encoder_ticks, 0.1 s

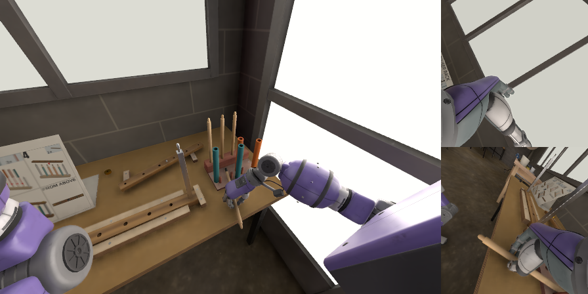R joints 30 51 -18 108 77 -66 -53, 402 -222 22, 4 -1 -100, 30 95 0, 9, tips 15 34 124, 24 58 126, 6 59 125, -10 41 58. L joints 80 -2 3 129 4 -89 89, 563 156 589, 75 -65 9, -65 -76 0, 96, tips 15 12 123, 21 -106 124, 4 -106 125, -13 -107 122. Torso joints 426. Base. Head -27 40. Camera 164 -38 557, 68 -34 -65, -45 -89 0
2393,2625,1841,3280,2919,1298,1441,9,15,34,124,24,58,126,6,59,125,-10,41,58,2960,2023,2087,3518,2096,1036,3064,96,15,12,123,21,-106,124,4,-106,125,-13,-107,122,426,0,0,2048,1744,2505

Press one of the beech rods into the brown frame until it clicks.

2403,2637,1844,3295,2949,1265,1466,0,16,44,121,23,52,124,6,54,123,-10,42,56,2960,2023,2086,3518,2096,1036,3064,96,15,12,123,21,-106,124,4,-106,125,-13,-107,122,426,0,0,2048,1744,2505
